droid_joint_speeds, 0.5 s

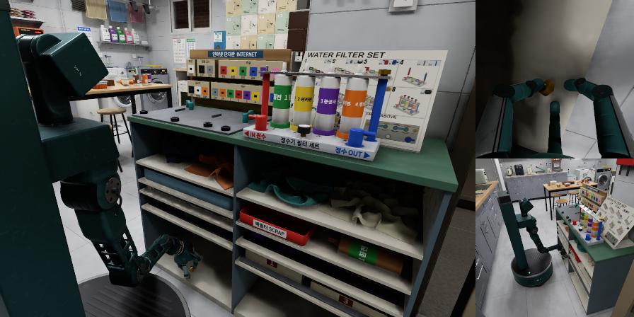R joints -15 8 69 -47 -45 -109, 505 39 48, 20 -4 -98, -84 50 -20, 41, tips 0 -30 152, 23 14 151, -26 15 152. Torso joints 51. Base. Camera -303 -549 983, 86 37 -35, 40 -92 2

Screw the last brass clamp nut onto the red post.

[-0.04, -0.03, 0.05, 0.00, -0.05, 0.01, 0.69, 0.000, 0.000, 0.000, 0.005, 0.002, 0.002, 0.000, 0.000, 0.000, 0.000, 0.000, 0.000, 0.000]
